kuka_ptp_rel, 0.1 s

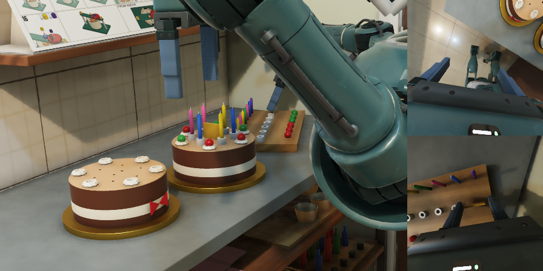R joints 109 72 -120 34 122 -73 -53, 464 -707 50, 40 8 -91, 18 -98 -1, 57. L joints 155 43 -112 110 141 -100 62, 307 173 287, 0 0 -100, 0 -100 0, 110. Torso joints 281. Base. Camera -16 891 427, 39 -88 -27, -92 -38 -6

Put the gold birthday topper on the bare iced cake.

R: PTP_REL {A1 -0.12, A2 -0.17, A3 0.03, A4 -0.27, A5 0.11, A6 -0.08, A7 -0.12}
